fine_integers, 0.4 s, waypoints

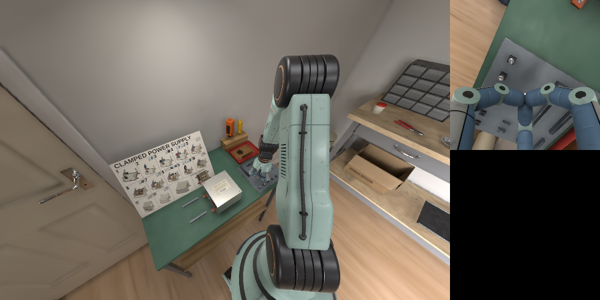R 307 -251 66, -1 0 -100, 100 0 -1, 3, tips 0 -10 132, 8 5 132, -9 5 132. Base. Camera 34 165 769, 56 -39 -73, -57 -82 0
30658,-25147,6563,-22211,-22139,169,334,0,-960,13199,786,452,13201,-885,537,13219,0,0,0

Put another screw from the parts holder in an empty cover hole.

38450,-14661,10623,-22191,-22118,102,0,0,-814,13094,537,293,13033,-684,425,13100,-1,-1,0
